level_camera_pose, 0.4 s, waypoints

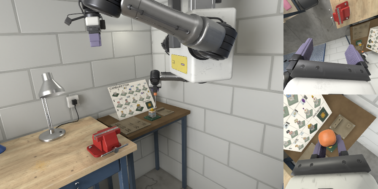R 84 378 1492, 2 72 69, 100 3 -6, 33. L -197 -3 851, 0 100 0, -16 0 99, 94. Base. Camera 618, -2 27 96, 100 6 0
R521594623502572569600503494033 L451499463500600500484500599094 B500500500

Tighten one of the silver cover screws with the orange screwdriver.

R519597621495567574600500507012
